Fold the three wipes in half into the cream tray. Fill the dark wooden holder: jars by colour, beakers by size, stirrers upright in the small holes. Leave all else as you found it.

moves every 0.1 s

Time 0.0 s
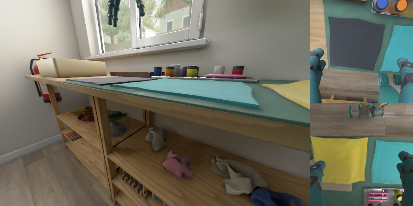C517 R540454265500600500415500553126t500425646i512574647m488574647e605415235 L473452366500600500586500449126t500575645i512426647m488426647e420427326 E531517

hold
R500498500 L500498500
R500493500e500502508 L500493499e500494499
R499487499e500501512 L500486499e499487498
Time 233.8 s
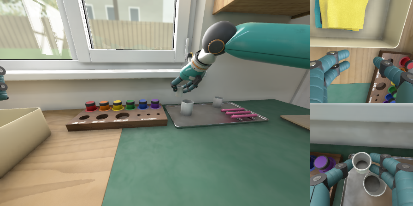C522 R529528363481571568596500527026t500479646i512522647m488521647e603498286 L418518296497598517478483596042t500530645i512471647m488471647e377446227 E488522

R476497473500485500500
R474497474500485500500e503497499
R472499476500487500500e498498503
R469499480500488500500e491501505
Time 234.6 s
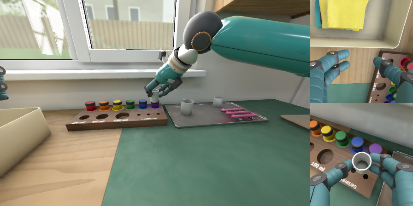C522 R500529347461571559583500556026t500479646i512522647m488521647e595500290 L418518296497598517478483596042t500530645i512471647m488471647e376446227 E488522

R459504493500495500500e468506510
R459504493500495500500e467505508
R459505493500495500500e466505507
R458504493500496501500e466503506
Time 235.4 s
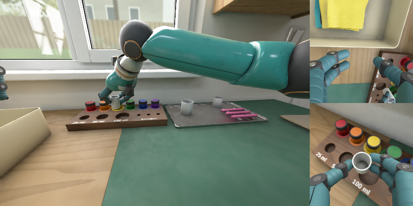C522 R466533341453571552575500566026t500479646i512522647m488521647e565503295 L418518296497598517478483596042t500530645i512471647m488471647e377446227 E488522

R459505493500495500500e465497500
R459504493501495500500e465497498
R463505494501496500500e468498496
R467505495500497501500e471498495
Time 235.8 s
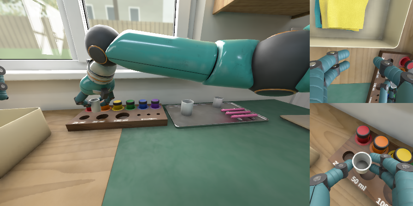C522 R446535338449571549570500572026t500479646i512522647m488521647e550502294 L418518296497598517478483596042t500530645i512471647m488471647e377446227 E488522

R473506497500498501500e475498495
R478506498500498500500
R484506500
R488507501
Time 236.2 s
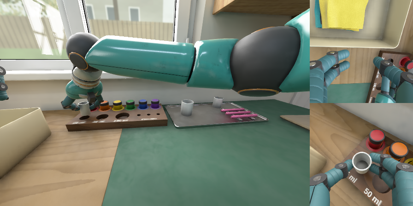C522 R437538338448571548568500573026t500479646i512522647m488521647e540501292 L418518296497598517478483596042t500530645i512471647m488471647e377446227 E488522

R491506501
R493504501
R495503501
R497502501
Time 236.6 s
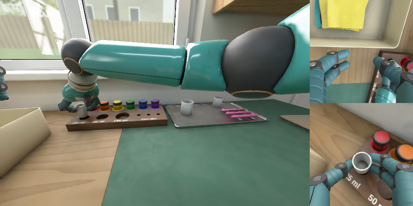C522 R434540338448571548568500573026t500479646i512522647m488521647e536502291 L418518296497598517478483596042t500530645i512471647m488471647e377446227 E488522

hold
R500500500
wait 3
R500501500
R501502500
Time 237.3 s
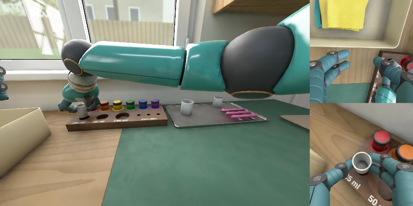C522 R434540338448571548568500573026t500479646i512522647m488521647e536502290 L418518296497598517478483596042t500530645i512471647m488471647e377446227 E488522

R501502500500500499500
R501502500
R500503500
R500504500
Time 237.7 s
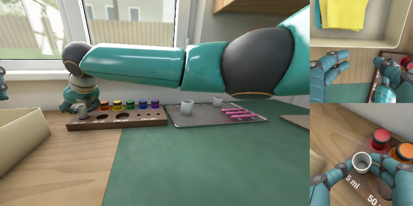C522 R434542338449571548568500573026t500479646i512522647m488521647e536502290 L418518296497598517478483596042t500530645i512471647m488471647e377446227 E488522

R500504500
R500504500
R500504500
R500504500
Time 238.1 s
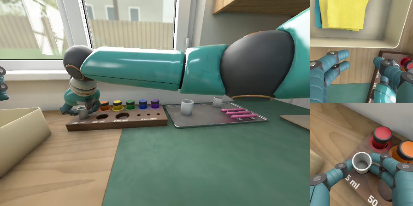C522 R434543338449571548568500573026t500479646i512522647m488521647e536503290 L418518296497598517478483596042t500530645i512471647m488471647e377446227 E488522

R500504500
R500504500
hold
R500501499
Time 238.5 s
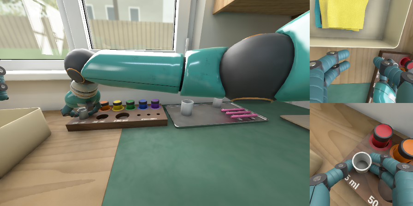C522 R434545338449571548568500573026t500479646i512522647m488521647e536504289 L418518296497598517478483596042t500530645i512471647m488471647e377446227 E488522

hold
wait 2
R500500501t500503499i500497499m500497499
Rt500501500i500499500m500499500
Rt500498500i500502500m500502500
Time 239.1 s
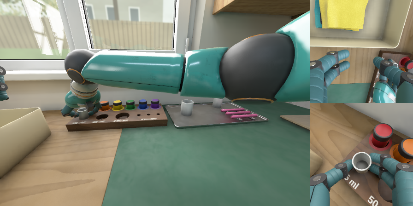C522 R435545338449571548568500573026t500478646i512522647m488522647e536504289 L418518296497598517478483596042t500530645i512471647m488471647e377446227 E488522

Rt500497500i500503500m500503500
Rt500496500i500505500m500504500
Rt500494500i500506500m500506500
Ri500504500
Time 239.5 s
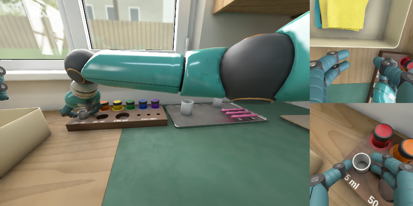C522 R434545338449571548568500573035t500474646i512526647m488526647e536504289 L418518296497598517478483596042t500530645i512471647m488471647e377446227 E488522

Rm500503500
hold
hold
Rm500500499
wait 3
R500499500t500495500i500505500m500505500
R500497500
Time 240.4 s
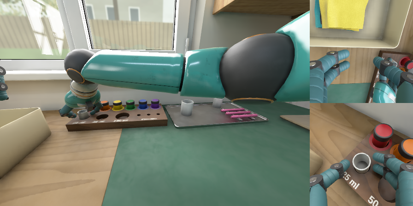C522 R434545338449571548568500573042t500470646i512529647m488529646e536504289 L418518296497598517478483596042t500530645i512471647m488471647e377446227 E488522

R500494500
R500491500
R500488500
R500487500
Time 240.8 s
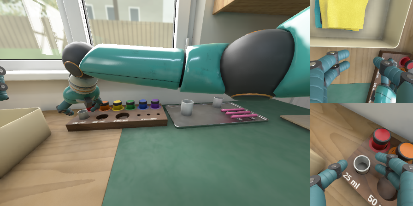C522 R434541338449571548568500573050t500466646i512533647m488533646e536502290 L418518296497598517478483596042t500530645i512471647m488471647e377446227 E488522

R501485500e501491505
R502485500e503490506
R506486501
R510488501
